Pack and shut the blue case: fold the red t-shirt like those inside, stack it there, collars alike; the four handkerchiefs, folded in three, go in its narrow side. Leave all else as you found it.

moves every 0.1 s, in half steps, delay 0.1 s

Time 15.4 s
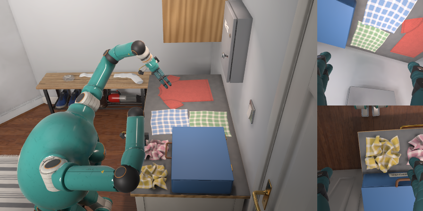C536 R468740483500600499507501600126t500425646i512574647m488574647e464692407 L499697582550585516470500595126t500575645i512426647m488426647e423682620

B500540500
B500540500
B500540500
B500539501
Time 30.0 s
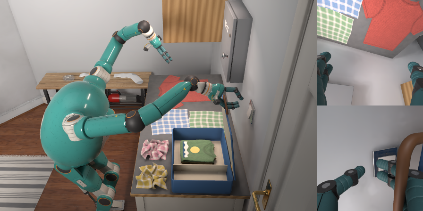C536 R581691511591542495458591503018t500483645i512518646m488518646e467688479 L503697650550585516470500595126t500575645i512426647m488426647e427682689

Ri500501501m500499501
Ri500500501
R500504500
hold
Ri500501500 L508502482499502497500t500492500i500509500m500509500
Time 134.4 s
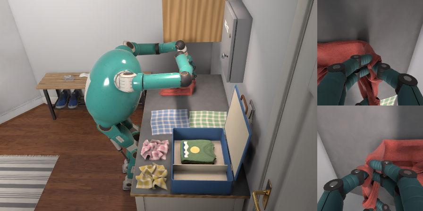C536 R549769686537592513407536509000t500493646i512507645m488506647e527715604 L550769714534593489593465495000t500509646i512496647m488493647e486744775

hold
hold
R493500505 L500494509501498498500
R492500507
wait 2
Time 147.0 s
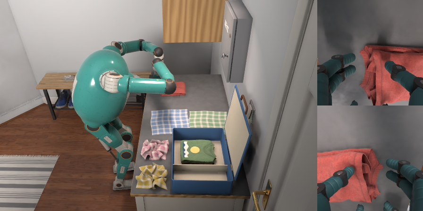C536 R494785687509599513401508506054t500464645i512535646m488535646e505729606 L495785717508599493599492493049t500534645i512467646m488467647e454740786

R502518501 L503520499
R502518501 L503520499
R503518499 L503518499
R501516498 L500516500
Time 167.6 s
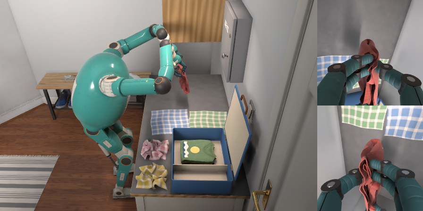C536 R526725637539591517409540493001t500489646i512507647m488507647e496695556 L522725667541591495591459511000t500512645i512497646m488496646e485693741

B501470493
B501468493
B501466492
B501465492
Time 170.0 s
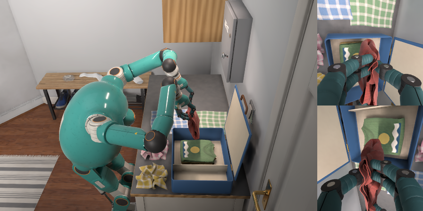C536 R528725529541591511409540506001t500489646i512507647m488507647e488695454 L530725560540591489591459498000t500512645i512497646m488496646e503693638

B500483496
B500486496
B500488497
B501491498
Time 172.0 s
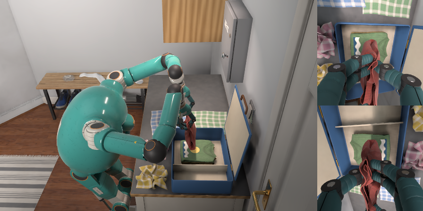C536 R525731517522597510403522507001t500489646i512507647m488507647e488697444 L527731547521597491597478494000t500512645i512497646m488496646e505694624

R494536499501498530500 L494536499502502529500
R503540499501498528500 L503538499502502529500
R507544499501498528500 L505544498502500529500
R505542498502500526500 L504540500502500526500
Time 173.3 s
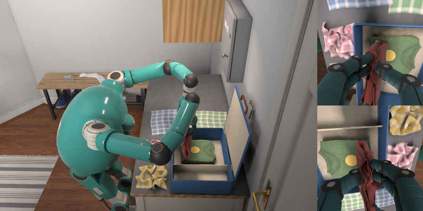C536 R523744517489599511401488506001t500489646i512507647m488507647e492706449 L525744547487599494599512494000t500512645i512496646m488495646e508703620

R501476503 L498476503e496472500
R501470503 L496470503e493468505
R499474502 L496474503e495474502
R499486502 L499486502e496486503
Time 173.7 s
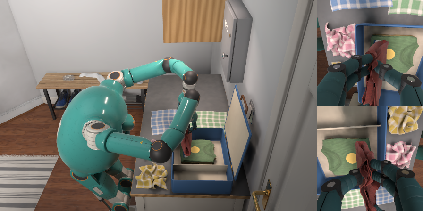C536 R523739517489599511401488506001t500489646i512507647m488507647e492704450 L524739547487599494599512494000t500512645i512496646m488495646e507699620

R500494500
L500500500
hold
hold
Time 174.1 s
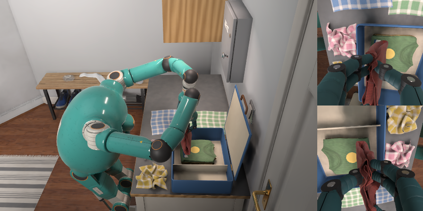C536 R523738517489599511401488506001t500489646i512507647m488507647e493703450 L524738548487599494599512494000t500512645i512496646m488495646e507697620

hold
hold
hold
hold
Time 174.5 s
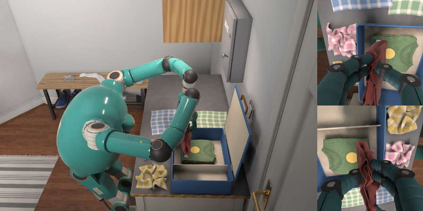C536 R523738517489599511401488506001t500489646i512507647m488507647e493703450 L524738548487599494599512494000t500512645i512496646m488495646e507697620

hold
hold
R490502501500500504500 L486504501500502504500
R482506504501500510500 L471506502501502510500
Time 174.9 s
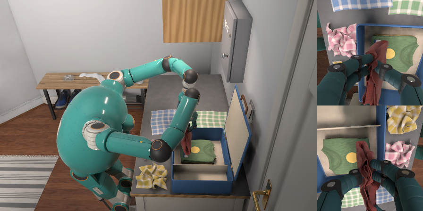C536 R523738517488599511401488506001t500489646i512507647m488507647e493703450 L524738548487599494599513494000t500512645i512496646m488495646e507697620

R477508503500498512500e497496496 L464508503501500510500
R477508501500498512500e496490495 L464508503501500510500
R477506501500500512500e496492495 L463508505500500512500
R480510503501500510500e496494495 L468508505500500512500
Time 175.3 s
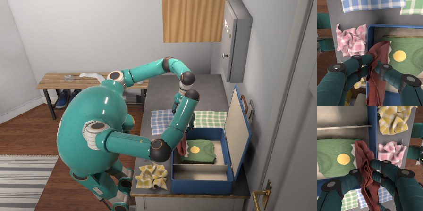C536 R517740517480597511402480505001t500489645i512508647m488507647e492703449 L516740548479598495598520493000t500512644i512496646m488495646e507699621

R488518500 L481516501
R496524500501500503500 L496522500
R500528500 L500528500
R504526500 L504528500
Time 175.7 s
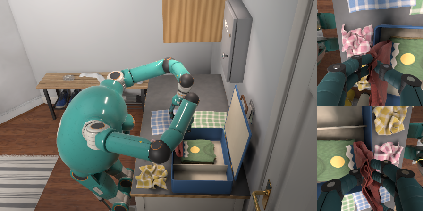C536 R515744518476596512403476505001t500490645i512508647m488507647e492703448 L513744548475597495597524493000t500512644i512496646m488495646e507701623

R514520499 L516522500
R524514497 L529512498
R529510498 L534510496
R529510498 L536510497
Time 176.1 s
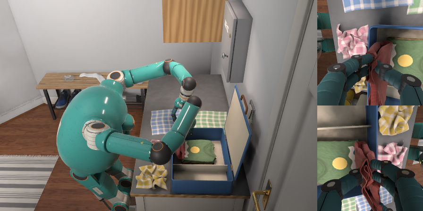C536 R519748517476596512403476505001t500490645i512508647m488507647e492706449 L517748548475597495597524493000t500512644i512496646m488495646e508703622

R529510498 L535510499
R528510499 L533510498
R530510500 L533510498
R530512499 L533512498
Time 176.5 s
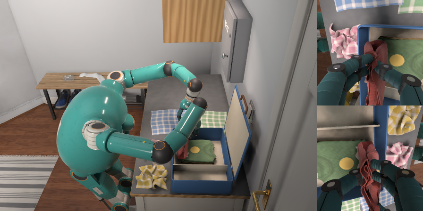C536 R525750517476596512403475505001t500490645i512508647m488507647e494707452 L524750548475597495597524493000t500512644i512496646m488495646e508705619

R531516497 L535516499
R530520499 L533520498
R530522499 L534522496
R531522497e507502516 L536522497
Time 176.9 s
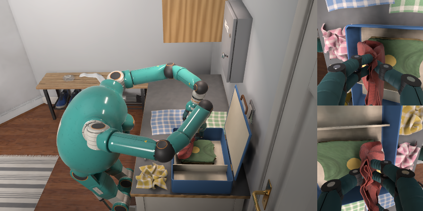C536 R532754517476596512403475505001t500490645i512508647m488507647e496709455 L531754547475597495597524493000t500512644i512496646m488495646e509706616

R531522497 L536522497
R530522499 L535520499
R530524499 L533520498
R530522499 L531520497498500499500
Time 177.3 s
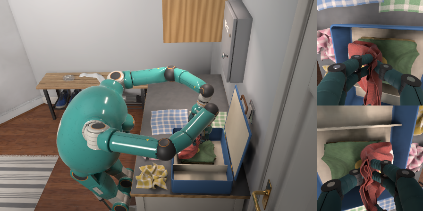C536 R538758516476596512403475505001t500490645i512508647m488507647e497711459 L539758547475597495597524493000t500512644i512496646m488495646e510709611

R519512499 L520514497
R507504499
R500500500499500497500
hold
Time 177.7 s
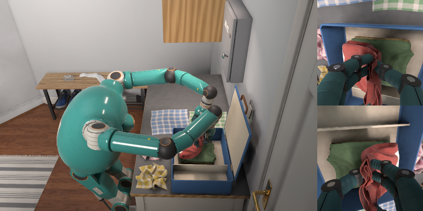C536 R542761516476596512403476505001t500490645i512508647m488507647e499712462 L543761547475597495597524493000t500512644i512496646m488495646e510710608

hold
L502500501
hold
hold
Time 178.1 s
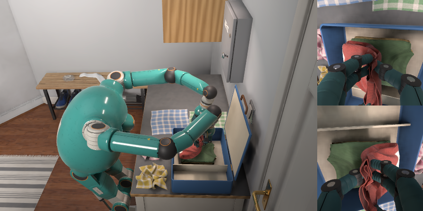C536 R542761516477597512403476505001t500490645i512508647m488507647e499712461 L543761547476597495597524493000t500512644i512496646m488495646e510710608

hold
R510508499 L510510499
R520518497499500497500 L522518498501500498500
R524526497 L526524498499500497500
R524524497499500497500 L526522498500500496500
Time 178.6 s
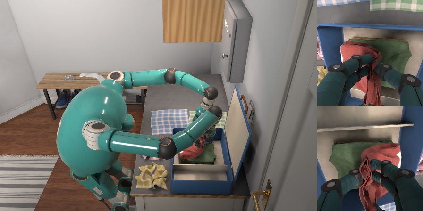C536 R544763516478597512403477505001t500490645i512508647m488507647e499713463 L545763547476597495597524493000t500512644i512496646m488495646e510711607

R523522499500502496500 L526524498500500496500
R523522499500502496500 L526522498500500496500
R524524497500500496500 L525524500500500496500
R524524497500500496500 L526524498498500495500
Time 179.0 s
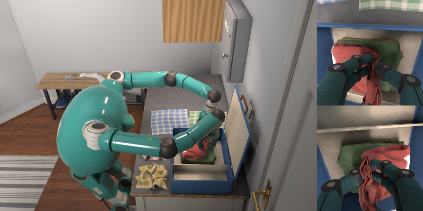C536 R549768515480597512402479505001t500490645i512508647m488507647e500715466 L550768546479598495598521493000t500512644i512496646m488495646e510713603

R524526497498500495500 L526526498498500495500
R524530497499500493500 L526528498499500493500
R524532497499500493500 L526532498499498493500
R523530497499500493500 L526530498499498493500
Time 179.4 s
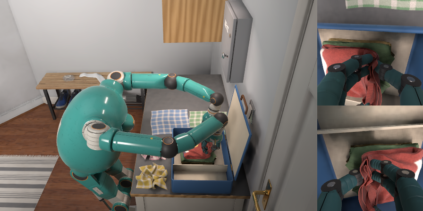C536 R554773515484598512402483505001t500489645i512508647m488507647e501718468 L556774546482598494598517493000t500512644i512496646m488495646e510715599

R522526498500500488500 L524530497500500488500
R517522498499502486500 L519526499501500487500
R509514500 L509516500
R503506499 L504506500499500497500
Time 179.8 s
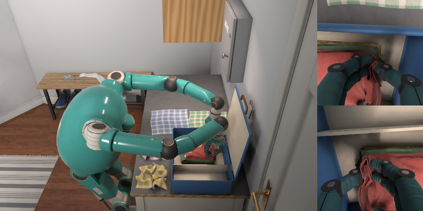C536 R559779514491599511401490506001t500489646i512508647m488507647e501720469 L561780546490599494599510493000t500512644i512496646m488495646e510718598

hold
hold
hold
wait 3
R496498500 L496498500
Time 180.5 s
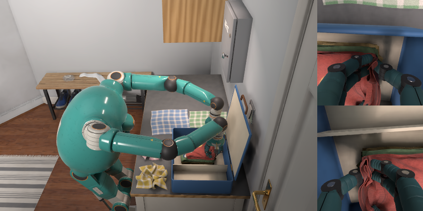C536 R559780514492599511401491506001t500489646i512508647m488507647e501721468 L561780546491599494599509493000t500512644i512496646m488495646e510718598

R488496500 L488494500
R481496501e494492478 L481496501
R476500503e495492476 L476500503
R473502503 L473502503
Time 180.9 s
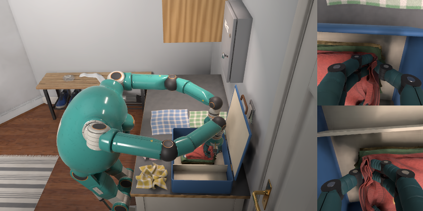C536 R557779515492599511401492506001t500489645i512507647m488507647e500720466 L559780546491599494599509493000t500512644i512496646m488495646e510718601

R473502503 L474502502500500500500
R484502500 L484500500
R494502499
hold
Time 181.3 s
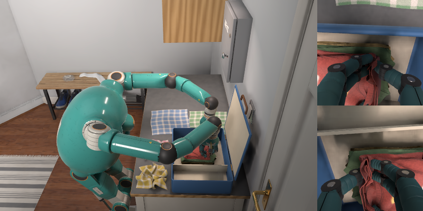C536 R552779515493599511401492506001t500489645i512507647m488507647e499719462 L554780546491599494599508493000t500512644i512496646m488495646e510718607

hold
hold
R505500498500500496500t500529481i500477486m500476486 L507500499500500496500t500484492i500512493m500511494
R512498500500500488500t500511492i500494494m500494494 L514498499500500488500t500498497i500497498m500497498
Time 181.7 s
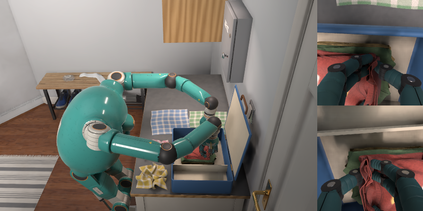C536 R552779515493599511401492506001t500489645i512507647m488507647e499720462 L554780546491599493599508493000t500512644i512496646m488495646e510718607

R516498500500500484500t500488499i500515499m500515499 L516496500500498484500t500514501i500479501m500480501
R516496500499500481500t500479500i500522500m500523499 L516496500499498481500t500520502i500474501m500475501
R514496499499502481500t500477502i500524501m500524501 L513496501499500481500t500520502i500476501m500476501
R513494498499502481500t500486501i500514501m500515501 L512496500499500481500t500510501i500488500m500488500
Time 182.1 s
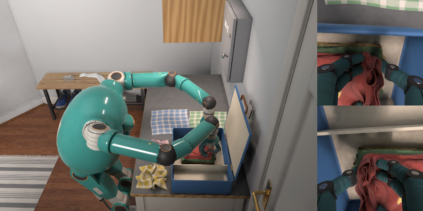C536 R555778515505599510400504506029t500476645i512522646m488522646e498719459 L558779546503600493600496494032t500526646i512477647m488477647e510717609

R512496500499502481500t500496500i500505500m500505500 L510496499499500481500t500503500m500496500
R510496499499502481500 L510496499499500481500
R509496500500500484500i500499500m500499500 L512496500498500483500
R512496500499500486500t500506499i500495499m500495499 L512496500499498486500
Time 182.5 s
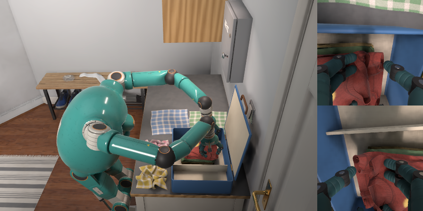C536 R558777514518598509402518507046t500468645i512531646m488531646e496718456 L561778546517598492598482494045t500532646i512469647m488469647e510716613

R516496500499500486500t500512497i500491498m500491498 L514496499498498487500
R516496500499500486500t500500501i500501500m500500501 L517496498499500486500
R519496499501500487500m500503501 L519496499499500486500
R520496497501502487500t500493502i500505501 L521496500499500486500
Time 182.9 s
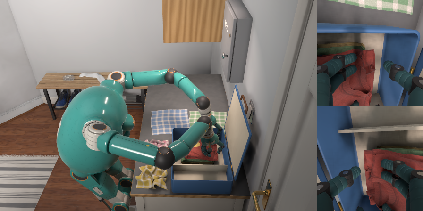C536 R562776514529595509404528507037t500473645i512527646m488527646e496718454 L564777545527596491596472495045t500532646i512469647m488469647e510715615

R519492499499502486500 L521492500499500486500
R516486500499500486500 L516486500501500487500
R508466498500500488500 L508466502500498488500
R497446494500500491500e493468487 L498446503499500490500
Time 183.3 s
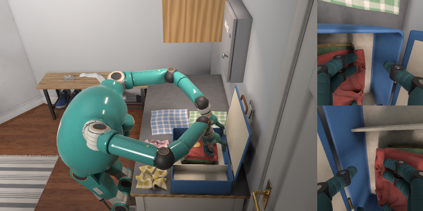C536 R566774514538592508408538508044t500469646i512530646m488530647e495718453 L568774545537593491593463495045t500532646i512469647m488469647e510714616

R483428493e489456483 L484430507
R476428494 L475430511
R482454495 L482454508
hold
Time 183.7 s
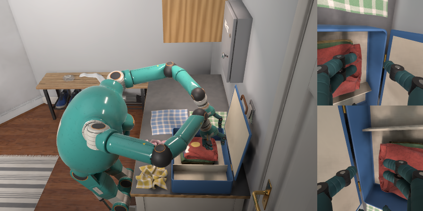C536 R562759513541591508409541508045t500468646i512530646m488530647e493710449 L565760547540591490591459495045t500532646i512469647m488469647e508707620

hold
hold
R480488507497502505500t500505500i500496500m500496500 L479488509502500505500t500495500i500505500m500504500
R459476512496504511500m500495500 L456476517504502509500t500494500m500505500
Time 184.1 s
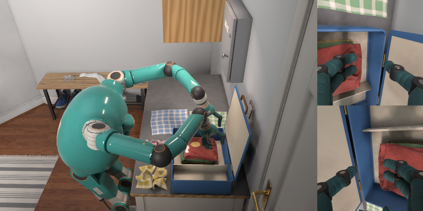C536 R562759512540591508409540508044t500468646i512530646m488530647e493709449 L564760547539591491592460495045t500532646i512469647m488469647e508706620

R450470516498506515500i500496500 L449468522505504512500t500498500i500501500m500502500
R448476515498506515500t500505499i500497500m500497499 L448474524506506515500t500494498i500505499m500505499
R437486527498504515500t500512496i500491498m500491497 L440482530506506517500t500499500i500502500m500502500e488476530
R421496539499504518500t500501500i500499500m500499500 L429494541506504517500t500493498i500505499m500505499
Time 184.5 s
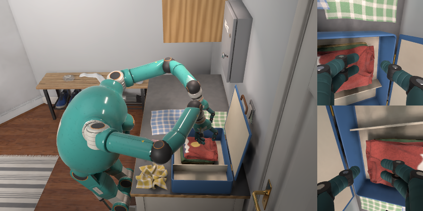C536 R551753516531595505405531511033t500475645i512525646m488525646e493705450 L553754552531595493595469491034t500525645i512474646m488474646e507702625

R414498544498506520500t500497501 L424500547506504517500t500501500i500500501m500500501
R412500543496506519500e509488521 L424502547505506516500i500499500
R412500543497506517500i500502501m500502501e510488524 L424502547504506518500t500503501m500499500
R412500543499506518500e510492526 L422500546505506519500
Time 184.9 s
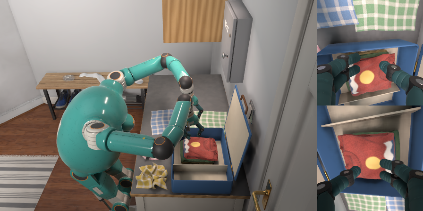C536 R532753525519598503403519514032t500475645i512524646m488524646e494703454 L537753562519598495597481486033t500525645i512475647m488475647e503699635

R414500544498504520500m500501500e511494529 L424498547506506517500
R412502543498504520500 L424500547506506517500
R414500544498506520500 L424502547504504518500
R420500540497506517500 L429502541504504518500
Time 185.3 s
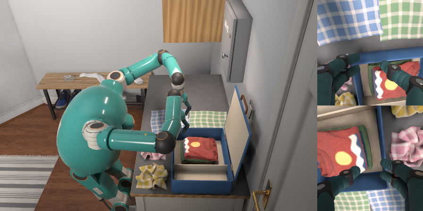C536 R513753534506600501402506518034t500474645i512525647m488525647e497702460 L520753572507600499598493482034t500526645i512475646m488475646e498698645

R449500526499504511500 L456500526
L483500509502502505500
hold
hold
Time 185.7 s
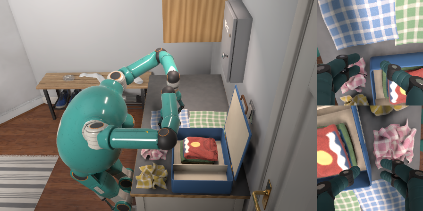C536 R504753539500600500402500521034t500474645i512525647m488525647e499702465 L511753577500600500598500480034t500526645i512475646m488475646e494698650

hold
B499504502
B497509505
L501500503 B495516508
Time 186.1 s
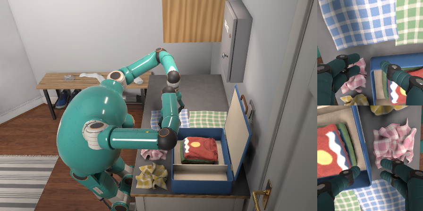C536 R504753540500600500402500520034t500474645i512525647m488525647e499702466 L511753578500600500598500480034t500526645i512475646m488475646e494698651

B493522511
B491527513
B489530515
B488533517
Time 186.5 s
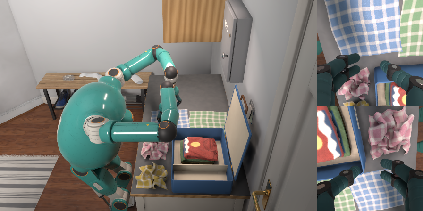C536 R501753553500600500401500517034t500474645i512525647m488525647e499702477 L508753592500600500599500483034t500526645i512475646m488475646e489698662

B488535518
B488535517
B489533516
B490530515
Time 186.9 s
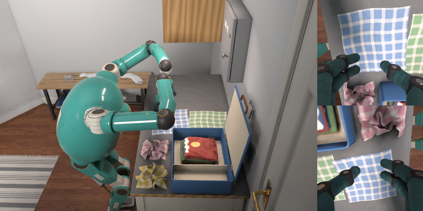C536 R496753574500600500401500512034t500474645i512525647m488525647e498702497 L501753612500600500599500489034t500526645i512475646m488475646e478698681

B491527514
B492522512
B494517509
B496511505
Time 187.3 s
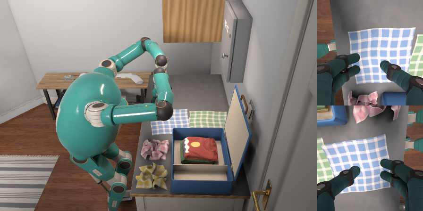C536 R492753588500600500400500508034t500474645i512525647m488525647e497702513 L495753627500600500600500493034t500526645i512475646m488475646e469698696

hold
hold
hold
R490530497500498500500 L487530495500498500500 B500501500
